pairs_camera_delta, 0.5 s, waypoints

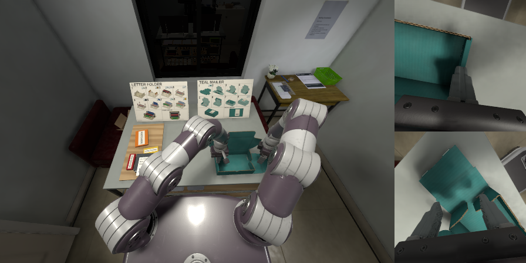R 386 150 859, 2 63 78, -45 70 -56, 70. L 125 175 864, 2 68 73, -100 7 -4, 0. Base. Camera 872, 0 -61 -79

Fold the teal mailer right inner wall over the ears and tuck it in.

R: position x=+56 y=+3 z=+4 rotation rx=-0.6 ry=+13.7 rz=+15.7 | L: position x=+1 y=+5 z=+7 rotation rx=-0.3 ry=+0.2 rz=-0.1 grip=+1 | base forward=+0 left=+0 turn_left=+0.0
